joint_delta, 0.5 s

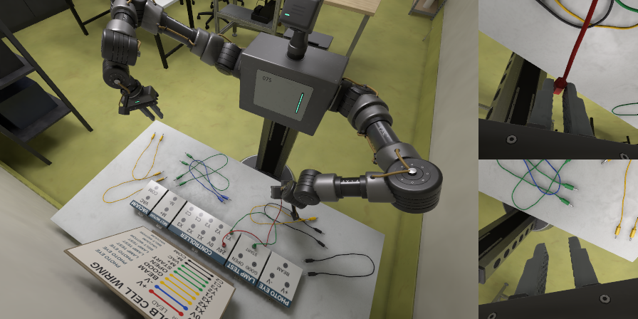R joints 146 53 -135 110 -81 45 105, 407 -396 332, -19 21 -96, 50 -82 -27, 26. L joints 107 27 -127 119 -42 23 -151, 370 142 122, -39 -25 -89, 48 -88 4, 13. Torso joints 737. Base. Camera 787 137 946, -49 -22 -84, -45 89 3

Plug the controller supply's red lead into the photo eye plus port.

R500500499499499500498500 L593667525638303313426487 B500500500
